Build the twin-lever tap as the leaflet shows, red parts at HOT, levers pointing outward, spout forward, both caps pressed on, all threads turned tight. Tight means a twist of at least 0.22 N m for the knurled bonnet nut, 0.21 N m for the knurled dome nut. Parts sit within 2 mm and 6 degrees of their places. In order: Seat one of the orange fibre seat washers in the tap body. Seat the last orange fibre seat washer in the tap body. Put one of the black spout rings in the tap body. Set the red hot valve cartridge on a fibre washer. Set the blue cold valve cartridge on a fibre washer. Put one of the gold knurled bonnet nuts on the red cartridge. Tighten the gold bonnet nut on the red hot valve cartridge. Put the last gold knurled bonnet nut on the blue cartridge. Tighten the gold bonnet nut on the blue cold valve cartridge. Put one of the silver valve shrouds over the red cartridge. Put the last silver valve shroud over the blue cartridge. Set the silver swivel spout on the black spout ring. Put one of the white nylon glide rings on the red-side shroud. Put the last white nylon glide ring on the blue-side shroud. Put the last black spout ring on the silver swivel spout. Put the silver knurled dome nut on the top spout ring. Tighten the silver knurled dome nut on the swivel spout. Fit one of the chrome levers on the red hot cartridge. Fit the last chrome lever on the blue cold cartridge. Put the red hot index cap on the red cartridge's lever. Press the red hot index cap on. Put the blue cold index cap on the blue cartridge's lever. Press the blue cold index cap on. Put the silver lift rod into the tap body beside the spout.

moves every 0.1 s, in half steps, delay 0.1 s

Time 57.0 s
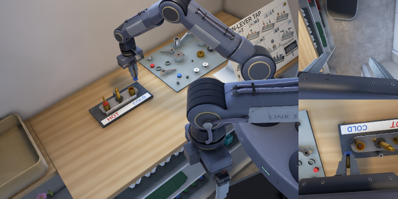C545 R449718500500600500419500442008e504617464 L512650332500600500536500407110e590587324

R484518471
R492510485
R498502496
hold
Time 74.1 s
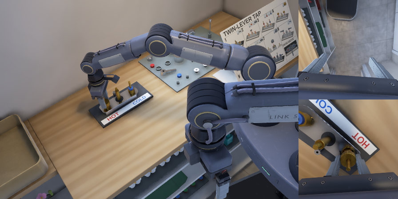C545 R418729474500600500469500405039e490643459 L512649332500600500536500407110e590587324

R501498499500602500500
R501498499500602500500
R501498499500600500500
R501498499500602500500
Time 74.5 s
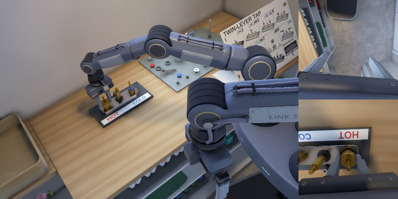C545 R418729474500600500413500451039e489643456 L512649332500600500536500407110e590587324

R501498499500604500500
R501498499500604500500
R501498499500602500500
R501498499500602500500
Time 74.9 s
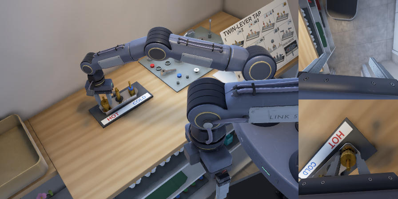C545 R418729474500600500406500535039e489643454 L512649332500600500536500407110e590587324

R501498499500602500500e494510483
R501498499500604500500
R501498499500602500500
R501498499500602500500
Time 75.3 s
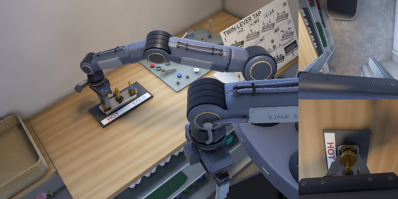C545 R418729474500600500456500590039e488644451 L512650332500600500536500407110e590587324

R501498499500596500500
R501498499500562500500
hold
hold
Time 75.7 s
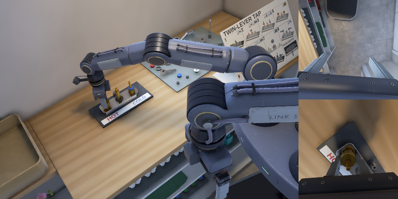C545 R418729474500600500492500600039e488644449 L512649332500600500536500407110e590587324

hold
R501500499500500500510
R501500499500500500509
hold
hold
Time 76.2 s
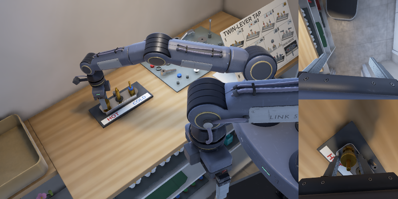C545 R417729474500600500492500600049e488645449 L512650332500600500536500407110e590587324

R504498501500474500500
R504496501500432500500
R503496500500402500500
R501498499500394500500
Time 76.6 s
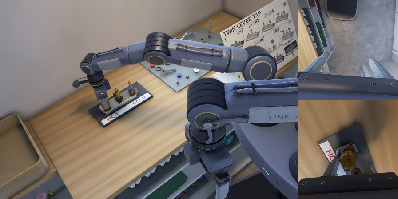C545 R417729474500600500452500588048e488644451 L512649332500600500536500407110e590587324

R501498499500390500500
R503498500500390500500
R503496500500392500500
R504498498500392500500
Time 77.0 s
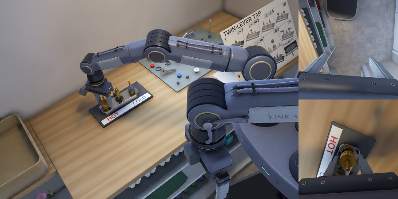C545 R417729474500600500401500515048e488644453 L512649332500600500536500407110e590587324

R504498498499392499500
R503498500499392499500
R503498500500394500500
R501496499499392501500
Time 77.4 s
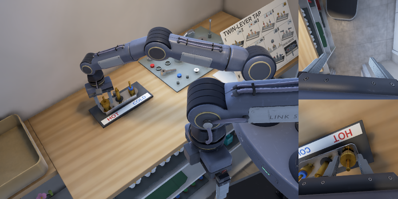C545 R417729474500600500420500440048e489643456 L512650332500600500536500407110e590587324

R501496499500392500500
R503498500500390500500
R504498498500392500500
R503498500500392500500
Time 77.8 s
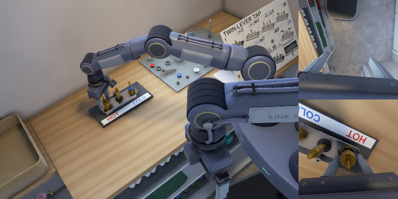C545 R417729474500600500478500402048e490643459 L512650332500600500536500407110e590587324

R503498500500392500500
R503498500500392500500
R503496497500392500500
R503498497500390500500
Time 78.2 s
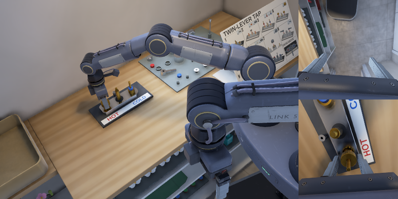C545 R417729474501600500556500417048e490644462 L512649332500600500536500407110e590587324

R503498500499392501500
R503498500499390501500
R503496500500390500500
R503498500501394501500
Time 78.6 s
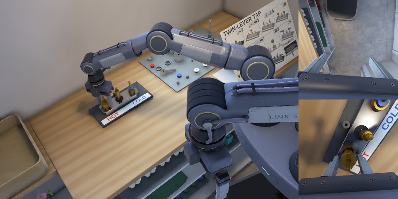C545 R417729474501600500600499493048e491644464 L512649332500600500536500407110e590587324

R501498499500390500500
R501496499500394500500
R503498500500418500500
R503498500500458500500
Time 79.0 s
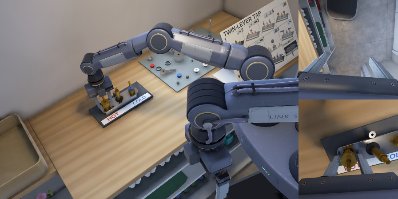C545 R417729474501600500585499553048e491645466 L512650332500600500536500407110e590587324

hold
hold
R504496498499502501483
hold
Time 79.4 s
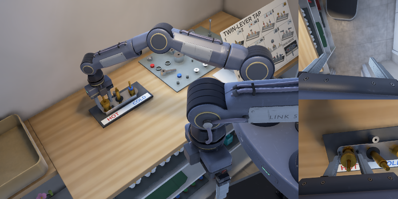C545 R417729474500600500582500557048e491645467 L512650332500600500536500407110e590587324

hold
R501498499
hold
hold
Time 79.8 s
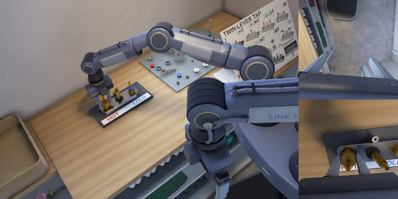C545 R417729474500600499582500557039e491645467 L512649332500600500536500407110e590587324

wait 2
R501498499501544501500
R501498499500588500500
R501498499500608500500
R501498499500610500500
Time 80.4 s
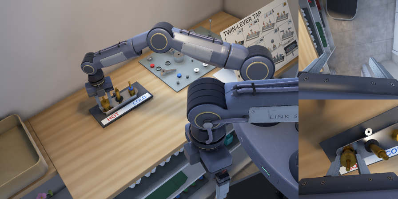C545 R418729474500600499600500499039e491644465 L512649332500600500535500407110e590587324

R501498499501610499500
R501498499501608499500
R501498499500610500500
R501498499500608500500
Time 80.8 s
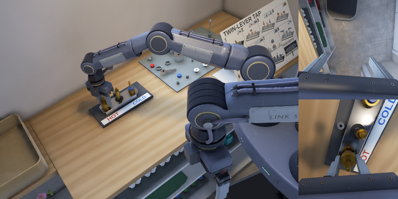C545 R418729474500600500576500435039e491643463 L512650332500600500536500407110e590587324

R501498499500608500500
R501498499500610500500e494502478
R500498500500608500500
R500498500500608500500
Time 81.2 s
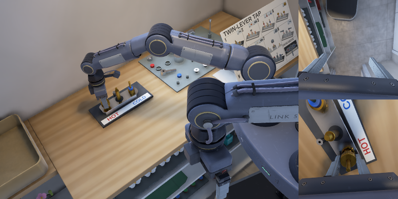C545 R418729474500600500505500400039e490643459 L512649332500600500536500407110e590587324

R500498500500608500500
R500498500500612500500
R500498500500610500500
R500498500501608501500
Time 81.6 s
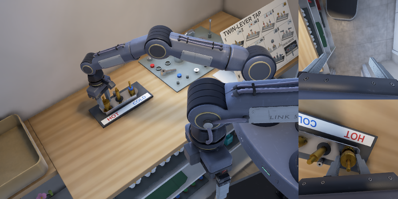C545 R418729474500600499431500427039e489643457 L512650332500600500536500407110e590587324

R500498500501608501500
R500498500500610500500
R500498500500610500500
R501498501501608499500
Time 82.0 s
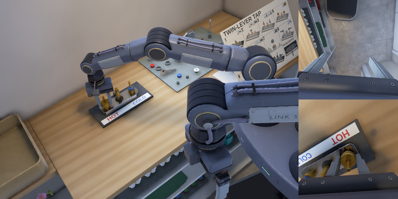C545 R418729474500600499400500500039e489643454 L512650332500600500536500407110e590587324

R501498501501606499500
R501498501501608499500
R501498501500608500500
R501498501500610500500
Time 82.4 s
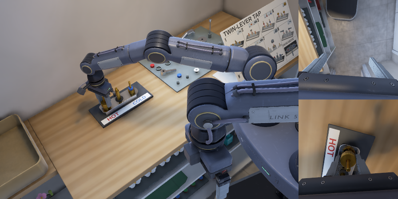C545 R417729474500600500430500571039e488644452 L512650332500600500536500407110e590587324

R503498500500610500500
R503498500500602500500
R503498500500564500500
hold
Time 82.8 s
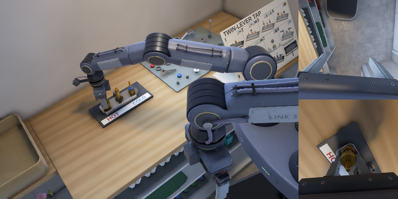C545 R417729474500600500491500600039e488645450 L512650332500600500536500407110e590587324

hold
hold
R503498500500500500510
R503498500500500500509
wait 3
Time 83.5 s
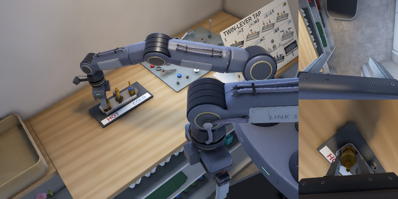C545 R417729474500600500491500600048e488645450 L512650332500600500536500407110e590587324

hold
R501498499500476500500
R501498499500434500500
R503498500500404500500
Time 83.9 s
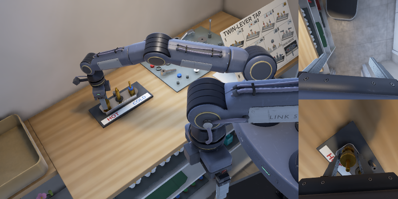C545 R417729474500600500479500598048e488645450 L512650332500600500536500407110e590587324

R503496500500392500500
R503496500500392500500
R503498497500392500500
R503498497499394501500
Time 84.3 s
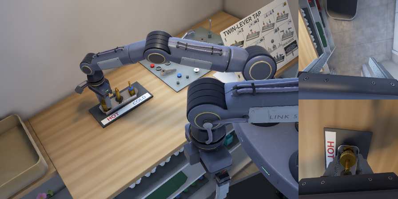C545 R417729474501600500410500544048e488644453 L512649332500600500536500407110e590587324

R503498500499394501500
R503498500500392500500
R503498500500390500500
R503496500500392500500
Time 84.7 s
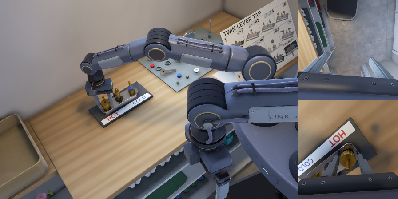C545 R417730474500600500403500476048e489644456 L512649332500600500536500407110e590587324

R503496500500390500500
R504498498500390500500
R503498500500392500500
R503496500500390500500
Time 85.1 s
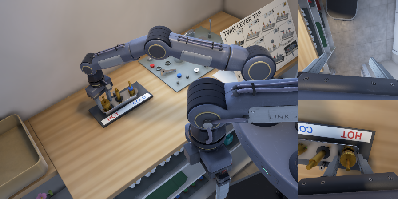C545 R417729474500600500459500409048e489644458 L512650332500600500536500407110e590587324

R501498499500390500500
R503498500500392500500
R504498498500392500500
R503496497499392501500
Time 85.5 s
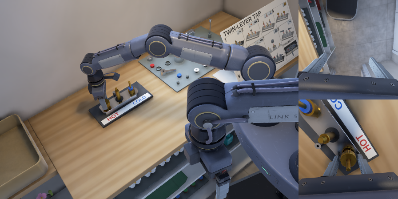C545 R417729474501600500528500404048e490644461 L512650332500600500536500407110e590587324

R501498499499392501500
R503498500500392500500
R503498500500392500500
R503498500500390500500
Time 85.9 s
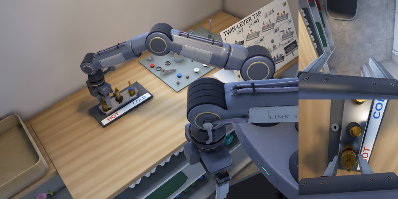C545 R417729474501600500589499454048e490644464 L512649332500600500536500407110e590587324

R503498500501394501500
R503498497501392501500
R503496497500392500500
R503496500500416500500
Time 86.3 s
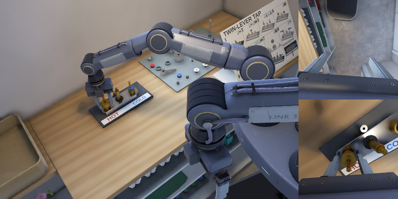C545 R417729474500600500595500532048e491644466 L512649332500600500536500407110e590587324

R503498500499460501500
hold
R501498499500500500500
R501496499500500500483
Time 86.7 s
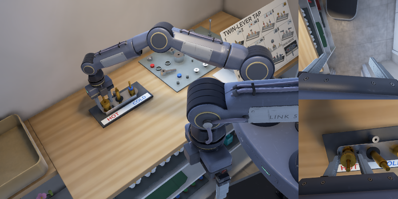C545 R417729474500600500582500557048e491645467 L512649332500600500536500407110e590587324

hold
hold
hold
hold
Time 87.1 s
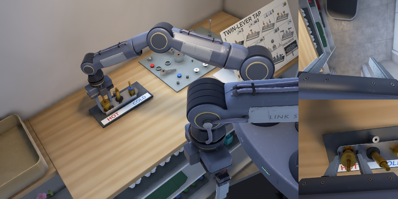C545 R417729474500600500582500557039e491645467 L512649332500600500536500407110e590587324

hold
hold
R501498499500500500490
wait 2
R501498499500546500500
R501498499500590500500
R501498499500606500500
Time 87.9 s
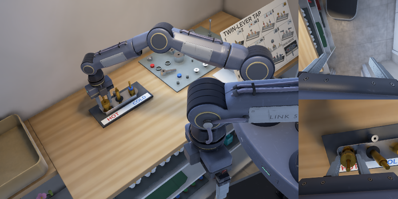C545 R417729474500600500592500538039e491645466 L512649332500600500536500407110e590587324

R501498499500610500500
R501498499500608500500
R501498499500610500500
R501498499500610500500
